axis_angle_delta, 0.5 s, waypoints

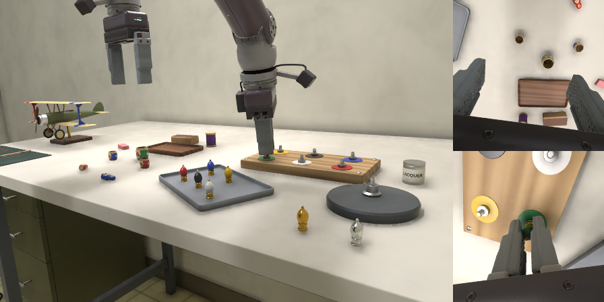R 640 7 43, 19 5 -98, -82 -53 -18, 13. L 485 235 188, 0 0 -100, 0 100 0, 94. Camera 103 -427 188, 68 70 -21, 71 -71 -4

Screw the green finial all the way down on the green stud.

right position: 0.0 0.0 0.0; rotation: 0.20 0.05 -0.98 65.8; gripper: 0.0
left position: -0.1 0.0 0.0; rotation: 0.60 -0.80 0.02 0.1
